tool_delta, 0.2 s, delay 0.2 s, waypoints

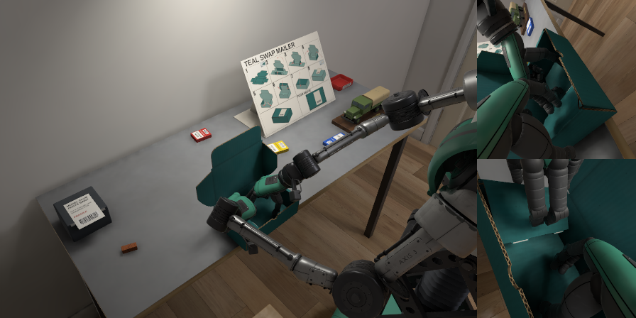R 81 902 805, 0 100 0, -98 0 20, 47, tips 15 16 124, 24 78 125, 7 79 125, -10 40 66, -21 39 59. L -7 857 717, -29 90 32, -72 2 -70, 57, tips 15 -10 125, 24 -83 125, 6 -81 125, -10 -41 66, -21 -39 60. Base. Camera 919, 0 65 76, 100 0 0

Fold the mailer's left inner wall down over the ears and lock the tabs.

R499498512501500501497t505503500i500500499m499502502r500500499l500501500 L502502509500500500491t500494500i499501500m500508500l500500498 B500500501
